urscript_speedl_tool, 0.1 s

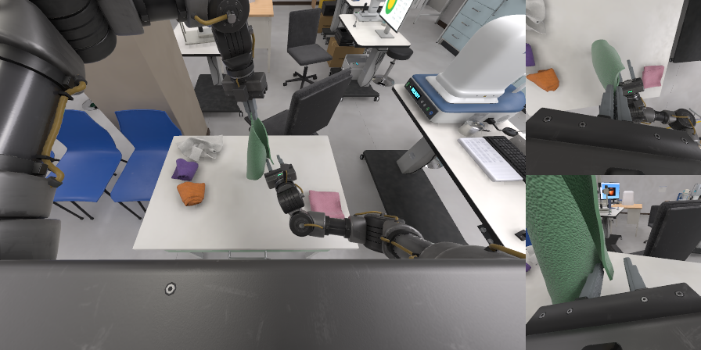R 44 580 439, -24 19 95, 94 -22 28, 36. L -31 366 454, 17 98 -3, 95 -18 -27, 3. Base. Camera 1542, 0 85 53, 100 0 0

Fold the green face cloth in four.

speedl(in_tool([0.000, 0.000, 0.000, 0.00, 0.00, 0.00]), a=5) # right
rq_move(171) # right
speedl(in_tool([0.000, 0.000, 0.000, 0.00, 0.00, 0.00]), a=5) # left
rq_move(254) # left
set_base([0.000, 0.000, 0.00])
